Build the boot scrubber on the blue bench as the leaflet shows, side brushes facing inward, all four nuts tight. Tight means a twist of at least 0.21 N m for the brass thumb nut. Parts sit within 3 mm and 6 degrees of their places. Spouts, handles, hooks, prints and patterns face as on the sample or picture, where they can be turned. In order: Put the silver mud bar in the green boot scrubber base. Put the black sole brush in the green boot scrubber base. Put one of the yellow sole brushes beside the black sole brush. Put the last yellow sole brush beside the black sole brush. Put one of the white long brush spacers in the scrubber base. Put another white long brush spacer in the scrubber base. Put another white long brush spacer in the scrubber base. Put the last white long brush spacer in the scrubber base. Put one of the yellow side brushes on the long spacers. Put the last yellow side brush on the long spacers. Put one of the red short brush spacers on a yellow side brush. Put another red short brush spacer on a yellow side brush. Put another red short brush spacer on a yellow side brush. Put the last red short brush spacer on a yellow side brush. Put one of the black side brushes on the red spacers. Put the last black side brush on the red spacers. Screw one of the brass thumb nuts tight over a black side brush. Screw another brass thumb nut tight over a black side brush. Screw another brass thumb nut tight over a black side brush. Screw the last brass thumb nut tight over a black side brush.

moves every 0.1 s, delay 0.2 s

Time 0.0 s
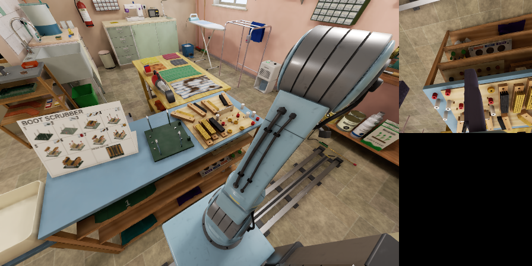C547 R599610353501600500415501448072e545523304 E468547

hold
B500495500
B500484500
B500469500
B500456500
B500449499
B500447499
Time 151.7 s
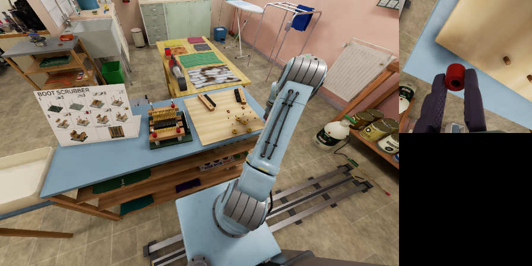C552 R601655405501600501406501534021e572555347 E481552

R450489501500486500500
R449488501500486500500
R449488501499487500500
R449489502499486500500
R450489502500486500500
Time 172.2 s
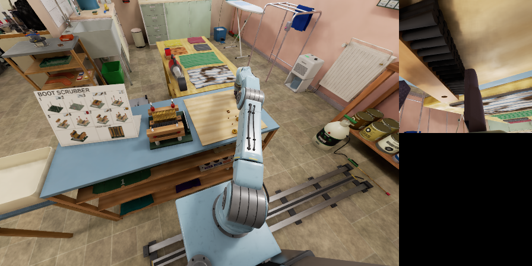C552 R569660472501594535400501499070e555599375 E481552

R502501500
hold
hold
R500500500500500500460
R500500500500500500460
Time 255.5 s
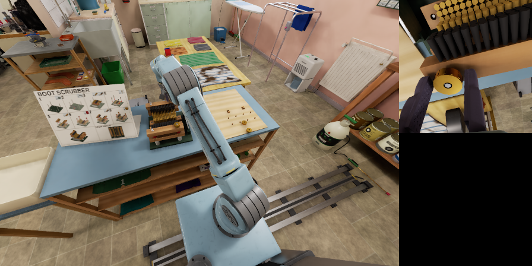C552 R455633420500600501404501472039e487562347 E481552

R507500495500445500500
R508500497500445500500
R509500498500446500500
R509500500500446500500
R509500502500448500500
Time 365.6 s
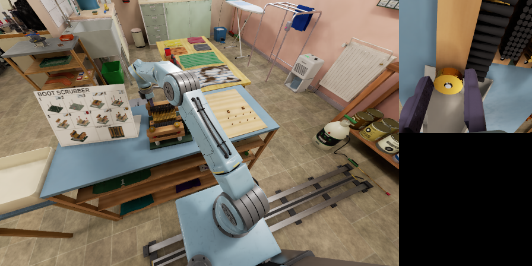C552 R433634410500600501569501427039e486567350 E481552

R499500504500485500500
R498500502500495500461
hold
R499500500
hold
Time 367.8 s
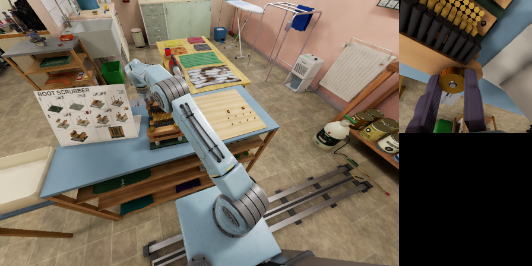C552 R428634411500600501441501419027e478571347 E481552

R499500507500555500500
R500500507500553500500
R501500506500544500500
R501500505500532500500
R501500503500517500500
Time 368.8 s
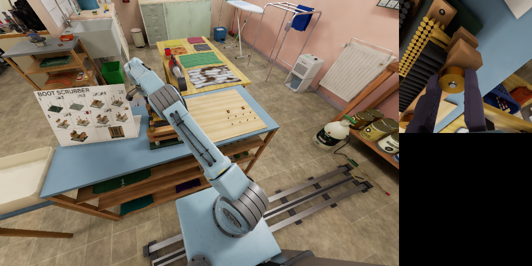C552 R426634415500600501409500541027e472578347 E481552

hold
hold
R500500500500498500500
R497500499500489500500
R495500498500478500500
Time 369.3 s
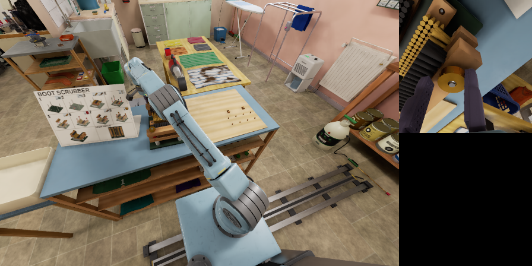C552 R426634415500600501408500540039e472579347 E481552

R496501496500464500500
R499501493500453500500
R501499492500450500500
R502499492500449500500
R504500492500449500500
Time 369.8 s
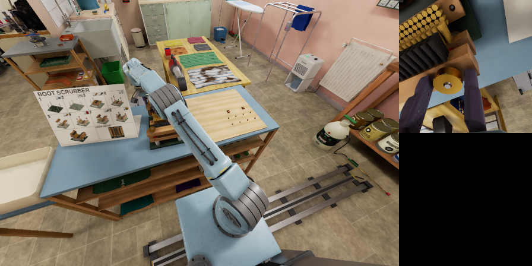C552 R425634413500600501401500489039e473577347 E481552

R506500493500448500500
R507500495500449500500
R507500497500448500500
R508499498500448500500
R509499500500448500500
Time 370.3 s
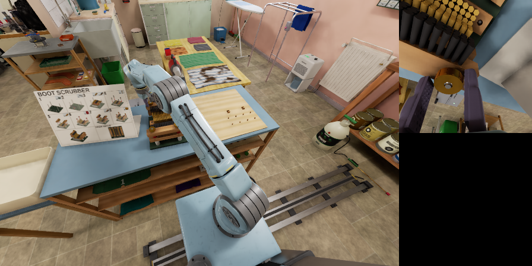C552 R427634410500600501453501412039e478570347 E481552

R509500501500448500500
R508501503500449500500
R507500504500448500500
R506500506500450500500
R503500506500460500500
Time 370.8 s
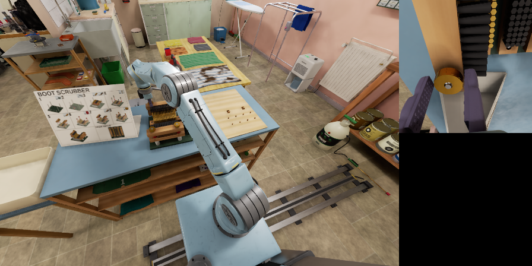C552 R432634410500600501548501412039e485567350 E481552

R500500505500471500500
R499500503500485500500
R498500502500495501461
hold
hold
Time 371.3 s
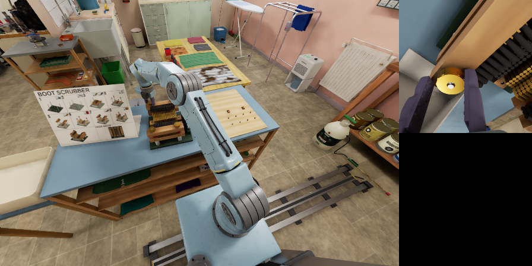C552 R433634412500600501591500459039e487569353 E481552

hold
hold
hold
R499500499500512500500
R498500497500525500500
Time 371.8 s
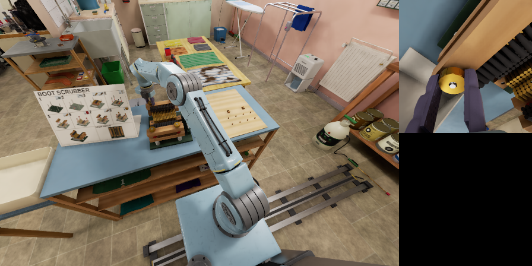C552 R433634413500600501592501460027e487569353 E481552

R497500497500537500500
R496500496500545500500
R495500497500549500500
R494500498500552500500
R493500499500553500500
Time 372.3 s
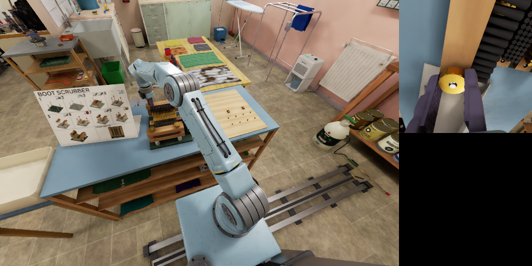C552 R432634411500600501560501420027e485568351 E481552

R493500500500552500500
R493500502500552500500
R494500503500555500500
R495500504500551500500
R497500505500542500500
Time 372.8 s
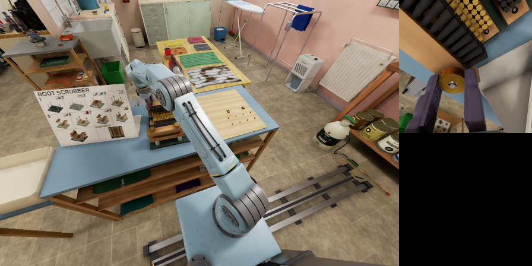C552 R429634410500600501477501403027e479570348 E481552

R499500504500533500500
R499500504500527500500
R499500503500522500500
R500500502500518500500
R500500502499513500500
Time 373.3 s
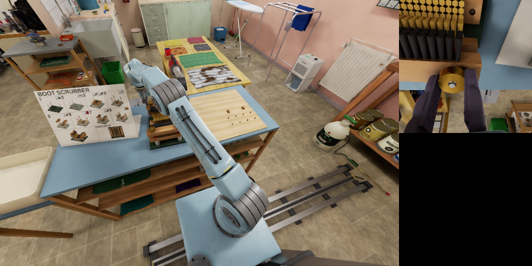C552 R427634412500600502412501452028e475573347 E481552

R500500501500506500500
hold
R501500501500501500500
hold
R501500501500501500510
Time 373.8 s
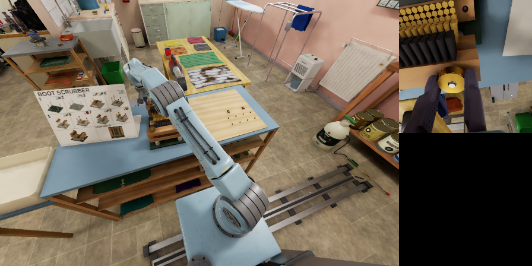C552 R426634413500600502405500468028e474574347 E481552

R501500501500501500509
hold
hold
hold
hold
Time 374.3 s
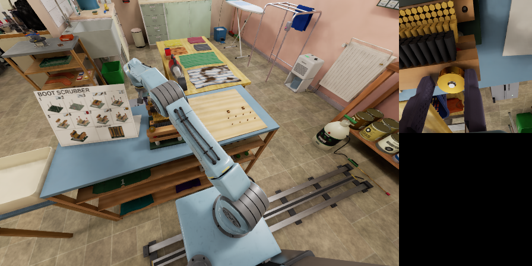C552 R426634413500600501405500469037e474575347 E481552

R499487500
R499474500
R510467503
R524468508500499500534
R539476513
R547486516
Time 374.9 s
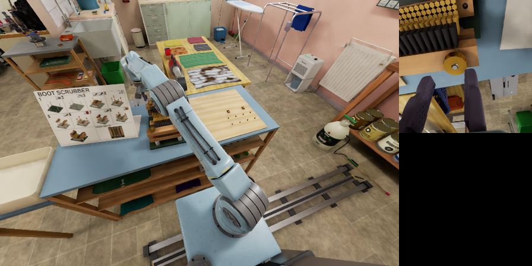C552 R428624413500600501405500469037e476573347 E481552

R550493517
R552494517
R552493517e523487504
R550494517
R549494517
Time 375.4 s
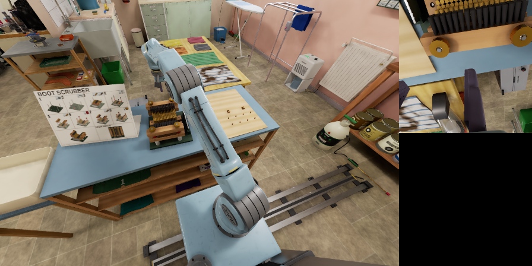C552 R453616422500600501405500469071e490561348 E481552

R550493517
R540495514
R527497509
R514499505
R505500501
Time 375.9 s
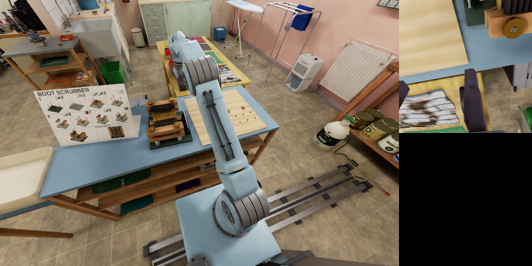C552 R479613430500600501405500469071e502557352 E481552

R500500500
hold
hold
hold
hold
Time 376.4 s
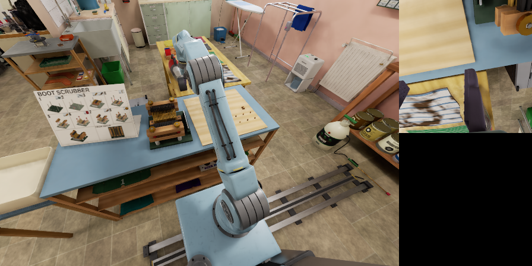C552 R483612431500600501405500469071e504557352 E481552

hold
hold
hold
hold
hold
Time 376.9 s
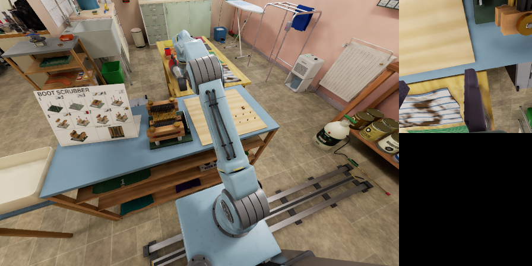C552 R483612431500600501405500469071e504557352 E481552

hold
hold
hold
hold
hold
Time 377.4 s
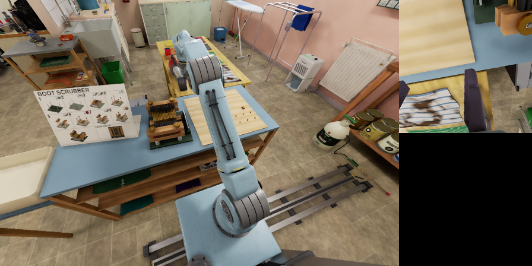C552 R483612431500600501405500469071e504557352 E481552

done
